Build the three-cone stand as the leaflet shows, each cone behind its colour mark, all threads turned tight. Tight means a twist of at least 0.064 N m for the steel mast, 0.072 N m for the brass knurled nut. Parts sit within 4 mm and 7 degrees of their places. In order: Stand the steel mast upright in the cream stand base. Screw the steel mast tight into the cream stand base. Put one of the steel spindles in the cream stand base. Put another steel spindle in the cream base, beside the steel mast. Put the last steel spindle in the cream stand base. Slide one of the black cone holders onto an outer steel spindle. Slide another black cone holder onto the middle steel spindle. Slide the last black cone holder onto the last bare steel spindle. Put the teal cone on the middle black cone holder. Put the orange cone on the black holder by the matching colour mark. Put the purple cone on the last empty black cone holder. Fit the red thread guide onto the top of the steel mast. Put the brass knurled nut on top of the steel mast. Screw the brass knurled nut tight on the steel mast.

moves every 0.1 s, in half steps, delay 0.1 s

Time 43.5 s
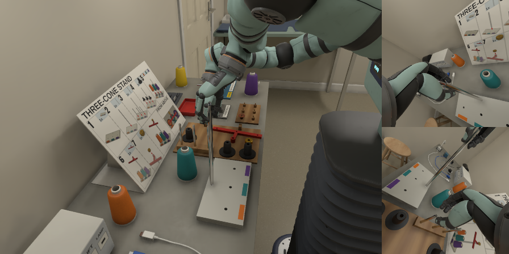C534 R508609426500600499449499414020t512523604i520555605m506556605e582578479 L508580384500600500585500553017t513475605i520446605m505446605e527504329

hold
L502498501
hold
hold
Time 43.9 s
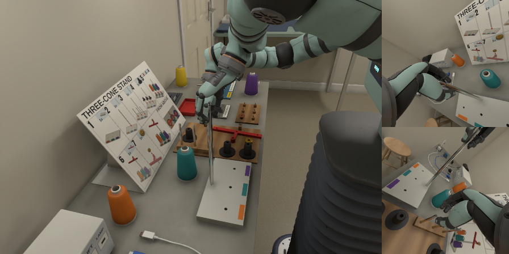C534 R508609426499600499449499414020t512523604i520555605m506556605e582578479 L508580384500600500585500553017t513475605i520446605m505446605e527504329

Lt500498500i500501500
Lt500494500i500505500m500504500
hold
Li500505500m500504500
Lt500499500i500501500
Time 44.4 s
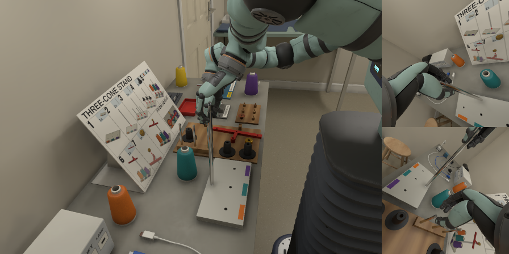C534 R508609426499600499449499414020t512523604i520555605m506556605e582578479 L508580384500600500585500553010t513471605i520450605m505448605e527504330

Lt501494498i500503499m500502499
Lt501490496i499504498m500503498
L502498499500532500500t501493498i499503499m500501499
L502498499500578500500t500493498i499503499m500501500
L501496496502602499500t501492497m500502499
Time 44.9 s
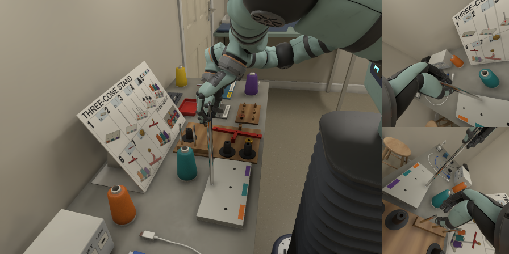C534 R508609426499600499449499414020t512523604i520555605m506556605e582578479 L508580384500600500590500544005t513469604i520452605m505450604e526505327

L501496496502608499500t501491497i499504499m500504499
L501498496500608500500t501489496i499505498m500505498
L501498498500608500500t500488496i499506498
L501498498502608499500t500487495i499507497m500505498
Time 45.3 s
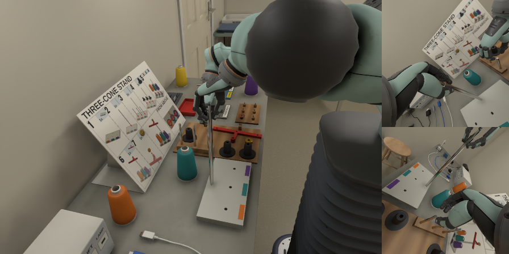C534 R508609425499600499449499414020t512523604i520555605m506556605e582578479 L508580384501600499594499466004t514468604i519452605m505451604e525517304

L501498498502610499500
L499498498502608499500t499487495
L498498501502606499500t499488495i499506498
L498496501501604498500
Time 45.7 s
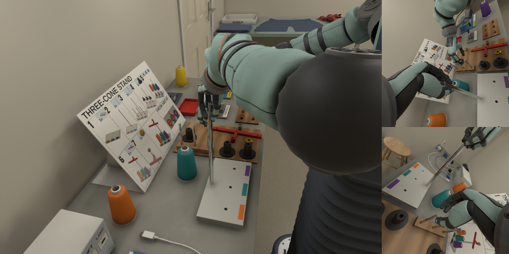C534 R508609425499600499449499414020t512523604i520555605m506556605e582578479 L508580383500600499539499408004t514468604i520452605m505450604e529524291

L498496501501606498500
L501498502501608498500
L501496504501610498500
L503496503499610498500
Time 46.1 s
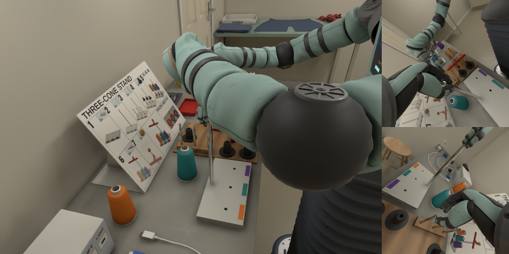C534 R508609425499600500449499414020t512523604i520555605m506556605e582578479 L507580383499600499461499408004t514467604i520451605m506450605e525533297

L503496503499608498500
L503496503499580498500t498489496m499507497
L505496503500538500500
hold
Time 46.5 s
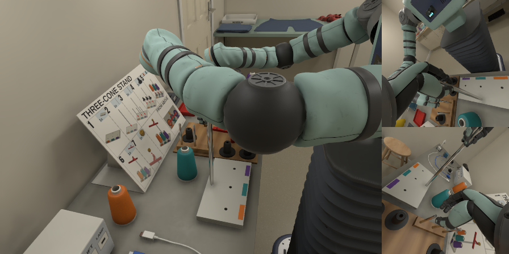C534 R508609426500600499449499414020t512523604i520555605m506556605e582578479 L507580384500600501409500459003t514467604i520452605m505450605e521536314

hold
hold
hold
hold
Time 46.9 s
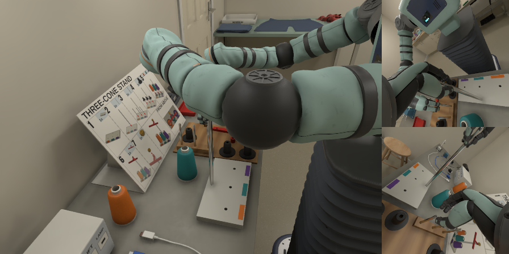C534 R508609425500600500449499414020t512523604i520555605m506556605e582578479 L507580384500600500407500463003t513468604i520453605m504451604e521536315

L505494503
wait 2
L505494503500494500500t499491497i499503499m500504498
L503494503500486500500t500497499i500501499m500501499
L503496503500474500500t500501500i500499500m500499500
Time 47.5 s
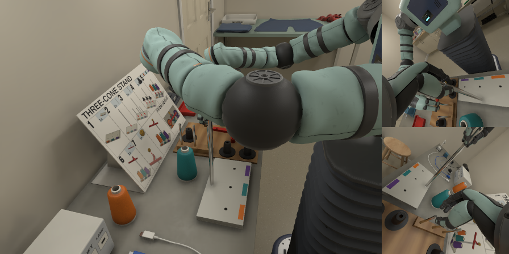C534 R508609425500600499449499414020t512523604i520555605m506556605e582578479 L507580384500600500408500460004t513468604i520453605m504451604e521536315

L505496503499460498500t500501500i500499500m500499500
L504496501499434498500t500502500i500498500m500498500
L504496501500410500500t500502500i500497500m500497500e518488428
L504496499500400500500t500502499i500497500
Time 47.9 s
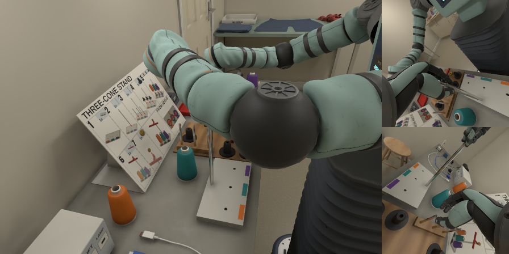C534 R508609426500600499449499414020t512523604i520555605m506556605e582578479 L507580384500600499432500427009t513471604i520450605m504449604e522537307

L504496499500398500500m500499500
L504498499500398500500
L504498501501398502500t500502500i500499500m500499500
L504496501502398501500t500502501i500498501m501499501
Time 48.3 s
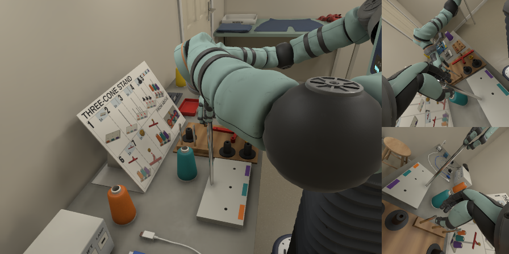C534 R508609425499600500449499414020t512523604i520555605m506556605e582578479 L508580384500600499502499400012t513473604i520448605m504448604e527530293

L504496501502398499500
L502496501500398500500m501499501
L501496504501398502500t500501500
L501496504501396502500
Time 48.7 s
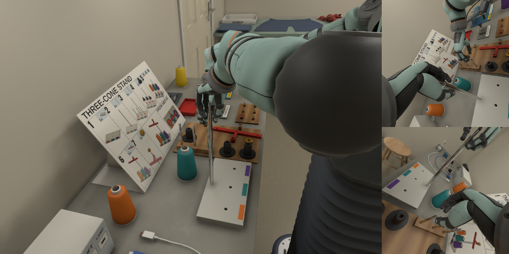C534 R508609425500600499449499414020t512523604i520555605m506556605e582578479 L508580384501600499571499430016t513475604i520446606m505446605e529521293

L501496502500396500500
L502496501498398501500
L502496501496398501500
L501496502496398501500
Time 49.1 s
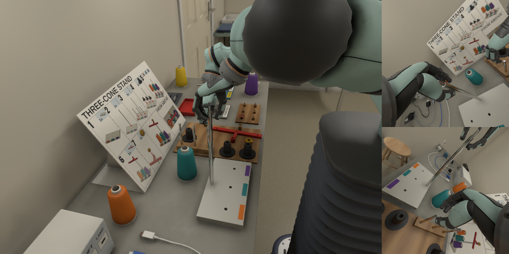C534 R508609426500600500449499414020t512523604i520555605m506556605e582578479 L508580384501600501600499500017t513475604i520446606m506446605e525513310

L501496502496404501500
L502494499498440501500
L504494499498478501500
hold
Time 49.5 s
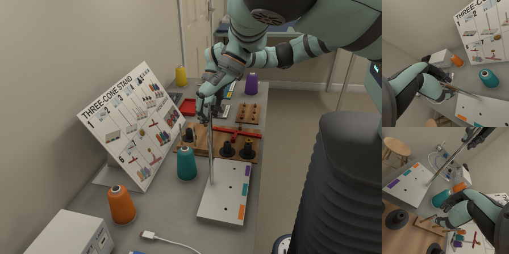C534 R508609426499600499449499414020t512523604i520555605m506556605e582578479 L508580385500600500585500553017t513475604i520446606m506446605e527504329

hold
hold
hold
L502500499
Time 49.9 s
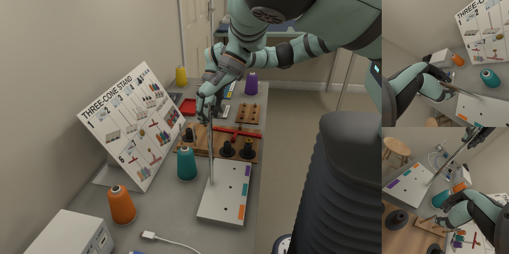C534 R508609426499600499449499414020t512523604i520555605m506556605e582578479 L508579384500600500585500553017t513475604i520446606m506446605e527503330

L499500498
hold
hold
hold
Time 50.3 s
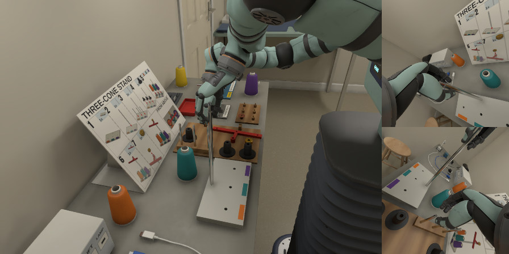C534 R508609426499600499449499414020t512523604i520555605m506556605e582578479 L508580384500600500585500553017t513475604i520446606m506446605e527504330

Lt500496500i500506499m500506499
Lm500506499
Lt500496500m500505500
Lt500496500m500500501
Lt500498499i499501500m500501499
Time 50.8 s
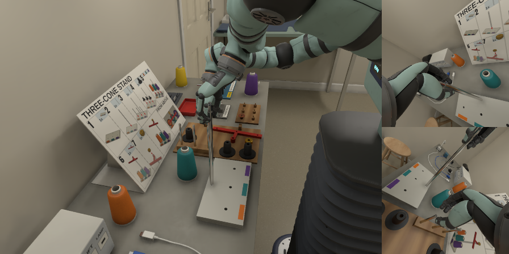C534 R508609426499600499449499414020t512523604i520555605m506556605e582578479 L508580384500600500585500553008t513472604i520452605m506451605e527504330

Lt500493498i499503499m499503498
Lt500495498i499502499
Lt500494498i499503499
L503498497500524500500t501493498i499503499m500504499
L503498497502568499500t501492497m500504498
L503498497502598499500t501491497i499505498m500505498
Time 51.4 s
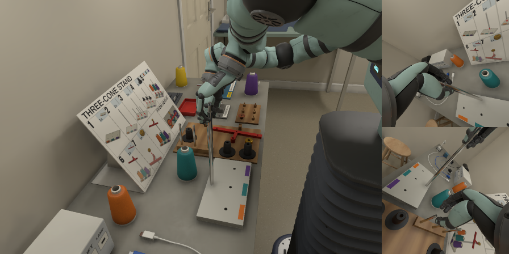C534 R508609426499600499449499414020t512523604i520555605m506556605e582578479 L508580384500600499588500547005t513470604i520452605m505451605e527505328

L503498495502608499500t500491497i499506498m500506498
L501498496502610499500t500490497i499507498
L501498498501610502500t500488496m500507497
L501498498501608502500
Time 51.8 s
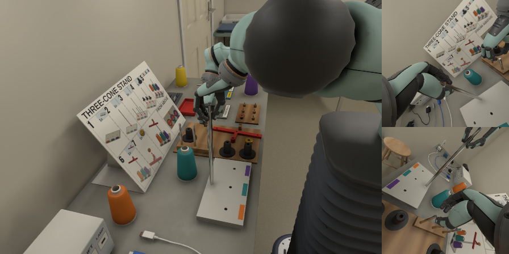C534 R508609425499600499449499414020t512523604i520555605m506556605e582578479 L508580384501600500596499471004t514469604i520453605m505452605e525517305

L501498498501608498500
L501498498501608498500t499488495
L499498498502606499500
L499498498502604499500
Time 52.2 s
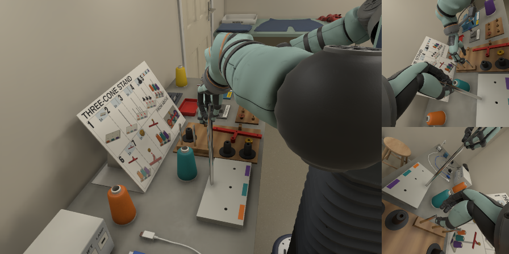C534 R508609426499600499449499414020t512523604i520555605m506556605e582578479 L508580384500600499543499410004t514469604i520453605m505452605e529524291

L500498500501606498500
L500498500501610498500
L500498500501610498500
L501498502499610498500
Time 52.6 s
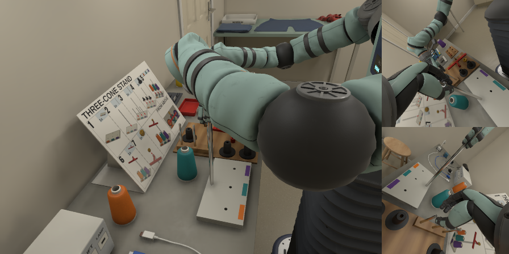C534 R508609426499600499449499414020t512523604i520555605m506556605e582578479 L507580383499600499465499406004t514468603i520453605m505451605e526533296

L501498502499608498500e476506599
L502498501499588498500t498489496i498507497
L502496501500546500500
hold
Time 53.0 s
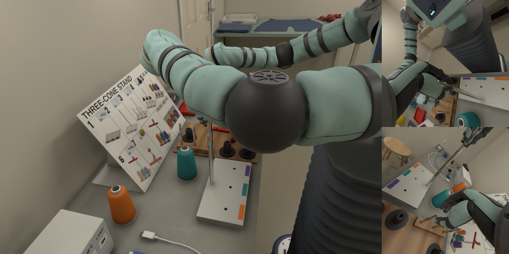C534 R508609426499600499449499414020t512523604i520555605m506556605e582578479 L507580384500600501410501457004t514468603i520453605m505451605e521536313

hold
hold
L502496501498494501500t499494498i500504499m500504498
L502496501498486501500t500499500i500501500m500501500
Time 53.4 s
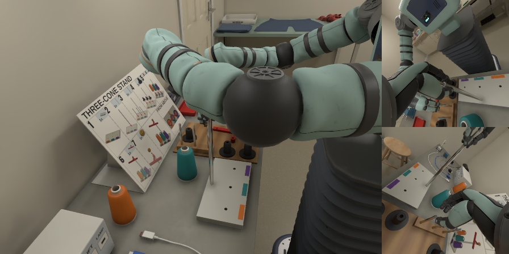C534 R508609425499600499449499414020t512523604i520555605m506556605e582578479 L507580384500600501407500462004t513469603i519453605m505451605e521536315

L502496499500474500500t500501500i500499500m500499500
L502498499500460500500t500501500i499498500m500498500
L502498499500434500500t500502500i499497500m500498500
L502498499500410500500t500503500i500497500m500497500
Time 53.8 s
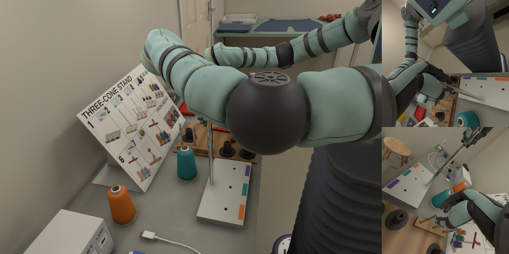C534 R508609426499600499449499414020t512523604i520555605m506556605e582578479 L507580384500600500416500445007t512470604i520451605m505450605e522536310

L504496499500400500500
L504496499502398499500t501501500
L504496499502398499500i500499500
L504496501500398500500t500501500m500499500
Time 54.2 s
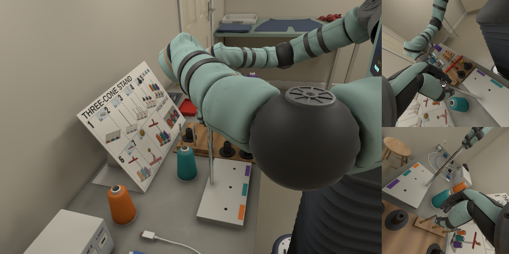C534 R508609425500600499449499414020t512523604i520555605m506556605e582578479 L507580384500600499474499403013t512473604i520448605m505447605e526533295

L504498501501398502500
L504498501501398502500i500499500
L504496501502398499500
L503494503502398499500t500501501e485470548
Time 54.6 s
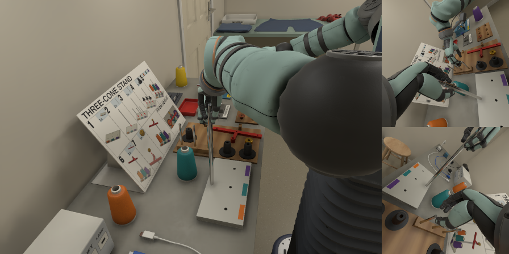C534 R508609425500600499449499414020t512523604i520555605m506556605e582578479 L508580383500600499549499413014t513474604i520447605m505446605e529523291

L501496504501398502500
L501496502499398502500t500501500
L501496502498398501500t500501500i500499500
L501496502498396501500
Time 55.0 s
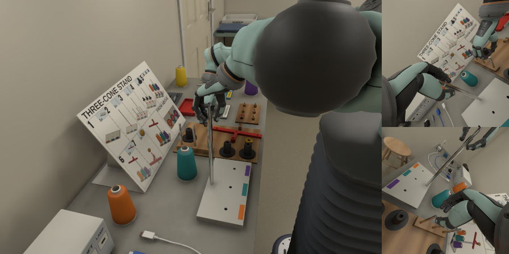C534 R508609425500600500449499414020t512523604i520555605m506556605e582578479 L508580384501600501596499471016t513475605i520447605m505446605e526516304

L502496501496396501500
L502496501496404501500
L502494499498440501500
L502496499498478501500
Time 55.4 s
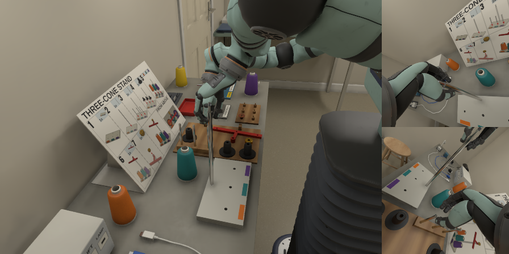C534 R508609426500600499449499414020t512523604i520555605m506556605e582578479 L508580384500600501590500545017t512475604i520446605m505446605e526505327

hold
hold
hold
hold
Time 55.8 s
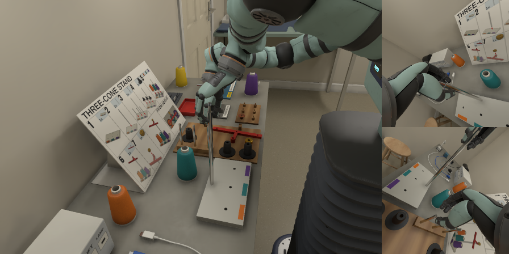C534 R508609426499600499449499414020t512523604i520555605m506556605e582578479 L508580384500600500585500553017t512475604i520446605m505446605e527504330

Lt500495500i500505500m500505500
hold
Lt500495500i500505500m500505500
Lt500498499i500501499m500502499
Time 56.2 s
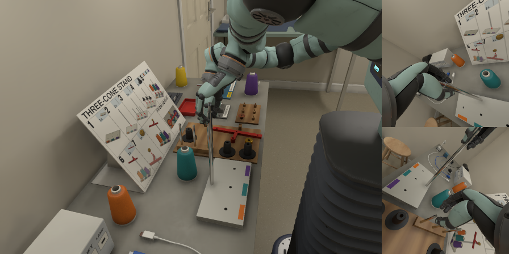C534 R508609426499600499449499414020t512523604i520555605m506556605e582578479 L508580384500600500585500553011t513472605i520449605m505449606e527504330

Lt501493498i500503499m500504498
Lt501491497i500503499
L504496499500524500500t501494498
L503496497502568499500t501493497
L501498496502598499500t500492498i499503499m499505498
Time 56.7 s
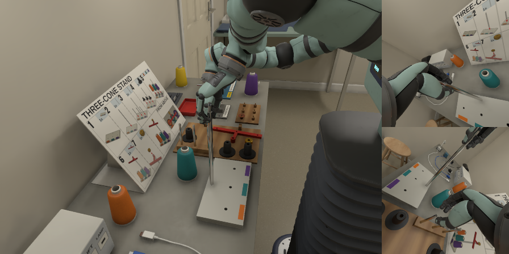C534 R508609426499600499449499414020t512523604i520555605m506556605e582578479 L508580384500600499589500547005t513469604i520452605m506451605e527505328

L501498496500608500500t500491497i499504498
L501498498500610500500t500489496i499505498m500506497
L501498498502608499500t500488495m500506497
L501498498502608499500t500487495i499506498
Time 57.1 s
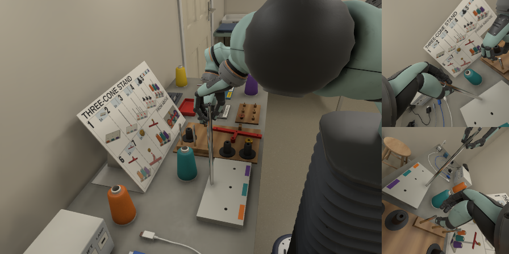C534 R508609425499600499449499414020t512523604i520555605m506556605e582578479 L508580384501600499595499470004t514469604i520452604m505452605e525517305

L501498498502610499500
L499498498502608499500t499488496
L500498500502604499500
L500496500502604499500
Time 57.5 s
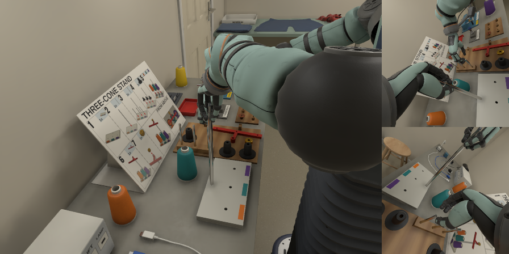C534 R508609426499600499449499414020t512523604i520555605m506556605e582578479 L508580383500600499543499410003t514468603i520452605m505451605e529524291

L498496501501608498500
L501498502501608498500
L501498502501610498500
L501496502499610498500
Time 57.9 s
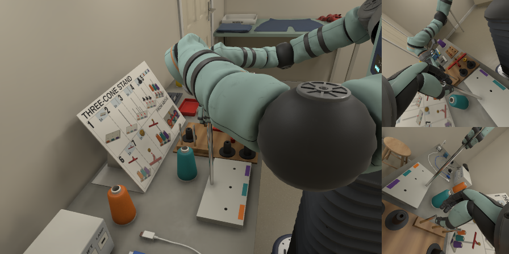C534 R508609426499600499449499414020t512523604i520555605m506556605e582578479 L507580383499600500465499406003t514468604i520452605m505451605e526533296

L503496503499610498500
L503496503499588498500t498490496m500508497
L503496503500546500500
L504496501
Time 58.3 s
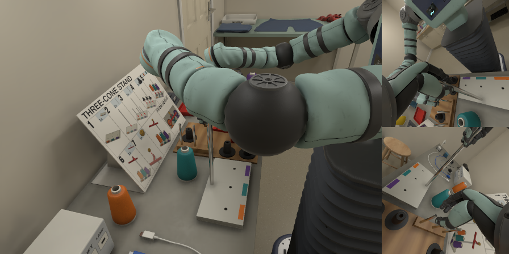C534 R508609426500600499449499414020t512523604i520555605m506556605e582578479 L507580384500600501410500457003t514467604i520452605m505451605e521537313

hold
Lt497494498i499504499m500504498
hold
hold
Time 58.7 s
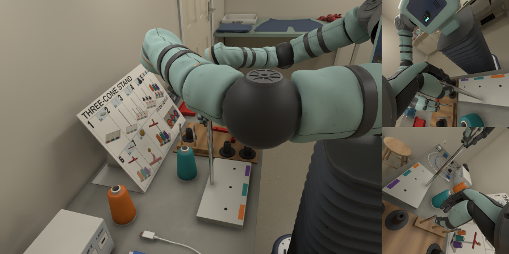C534 R508609425500600499449499414020t512523604i520555605m506556605e582578479 L507580384500600501407500463004t514468604i520452605m505452605e521536315

L504496501t497493497
hold
hold
L502496501500494500500t499494498i499503499m500503499
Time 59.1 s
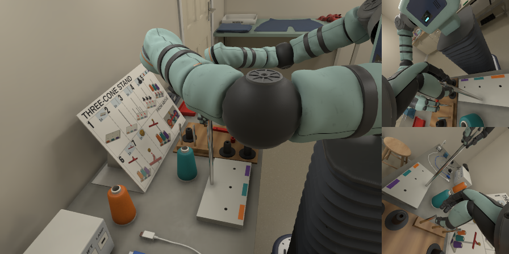C534 R508609425500600499449499414020t512523604i520555605m506556605e582578479 L507580384500600500407500462004t513469604i520453605m505452605e521536315

L502496501500486500500t500498499i500501499m500501499
L502496499500474500500t500501500i500499500m500499500
L502496501500460500500t500501500m500499500
L504496499500434500500t500502500i500498500m500498500e510494449
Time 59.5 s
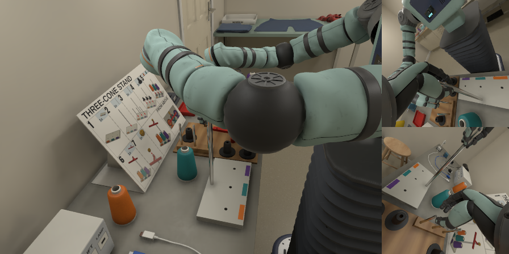C534 R508609425499600499449499414020t512523604i520555605m506556605e582578479 L507580384500600500412500453006t513470604i520452605m505450605e521537312

L504496499500410500500t500502500i500498500m500498500
L503498497500400500500t500503500i500497500m500497500
L503498497500398500500i500497500
L504496499500398500500m500498500
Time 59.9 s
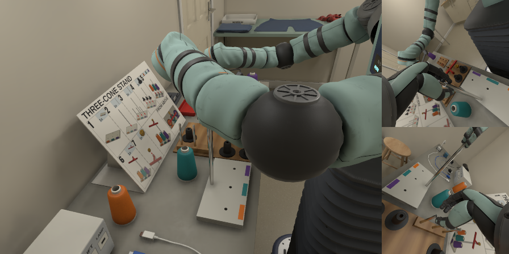C534 R508609426500600499449499414020t512523604i520555605m506556605e582578479 L507580384500600499456499410011t512473604i520449605m505448605e525534298

L504496501502398499500t500501500i500498500
L504496501502400501500t500501500m500499500
L504498501500400500500
L503496503500398500500
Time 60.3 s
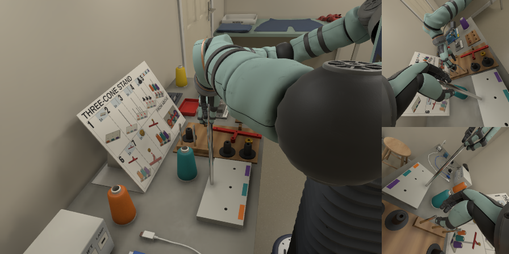C534 R508609425500600499449499414020t512523604i520555605m506556605e582578479 L508580383500600499531499405015t512474604i520447605m505446605e529524291

L501496504501398502500
L501496502501396502500
L501496502501396502500e481460589
L503496503499396502500
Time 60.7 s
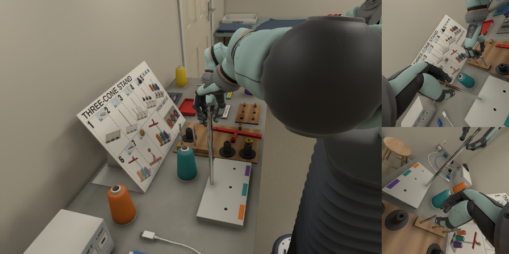C534 R508609425500600500449499414020t512523604i520555605m506556605e582578479 L508580384501600500588499453016t512475604i520446605m505446605e526518300

L502496501498398501500
L502496501498398501500
L501496502496404501500
L502494499496438501500
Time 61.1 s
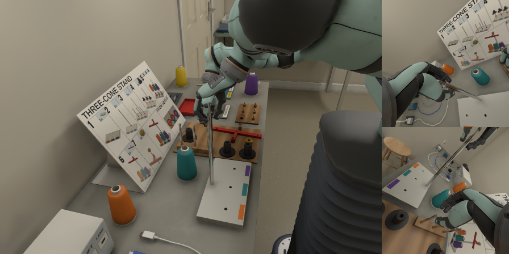C534 R508609426500600499449499414020t512523604i520555605m506556605e582577479 L508580384500600501596499528016t512475604i520446605m505446605e525507321

hold
hold
hold
L501498498
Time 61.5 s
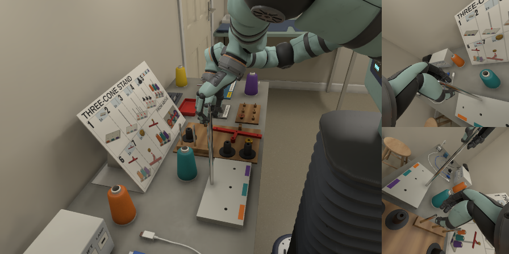C534 R508609426499600499449499414020t512523604i520555605m506556605e582577479 L508580384500600500585500553016t512475604i520446605m505446605e527503330

hold
L500500500
hold
hold
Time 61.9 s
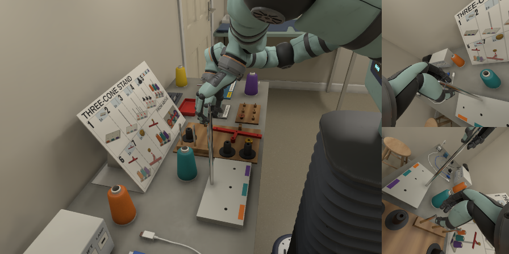C534 R508609426499600499449499414020t512523604i520555605m506556605e582577479 L508580384500600500585500553016t512475604i520446605m505446605e527504330

hold
Lt500496501i500504501m500505500
hold
Li500505500m500505500
Lt501497499i499503499m500502499
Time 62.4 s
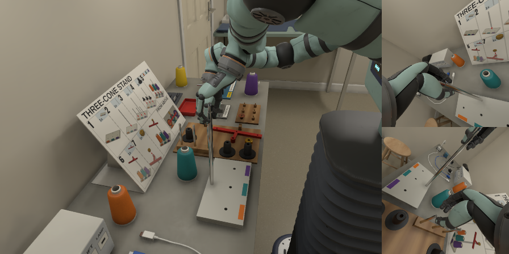C534 R508609426499600499449499414020t512523604i520555605m506556605e582577479 L508580384500600500585500553010t512472605i520449606m505450605e527504330

Lt501492497i499505498m500504498
Lt501488496i499506498m500506498
L501498498500524500500t501490497i499505499m500505498
L501498498502568499500t501489496
L503498497502598499500
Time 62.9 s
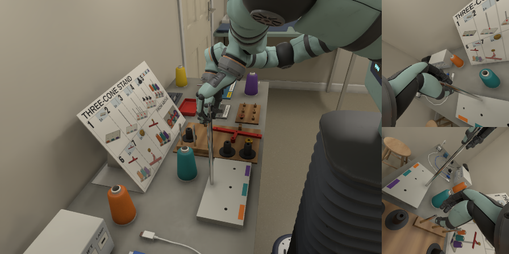C534 R508609426499600499449499414020t512523604i520555605m506556605e582577479 L508580384500600499589500546005t513470604i520453605m506452605e527505328

L503498495500608500500t501488496i499505498m499506498
L501498496500608500500t501487496i499507497m499507497
L501498498502608499500t500486495
L501498498502608499500i498507497
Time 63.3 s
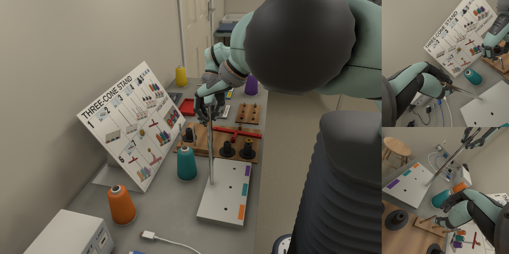C534 R508609425499600499449499414020t512523604i520555605m506556605e582577479 L508580384500600499596499471004t514469604i520453605m505453605e525516305

L501498498500606500500t499487495
L501498498502606499500t499489496i498506498
L499498498501604498500m500506497
L499498498502604499500t499488496i499508497
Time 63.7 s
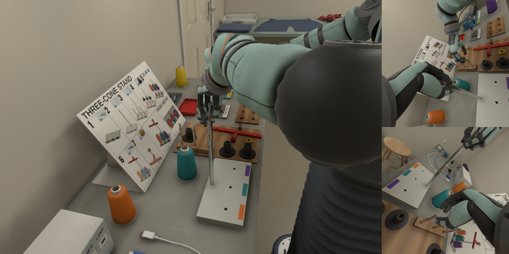C534 R508609426499600499449499414020t512523604i520555605m506556605e582577479 L508580384500600499545499411003t514468604i520452605m505452605e529523291

L500498500502606499500t499489496
L500498500501608498500
L500498500501610498500
L501496502501610498500t498490496i498506497
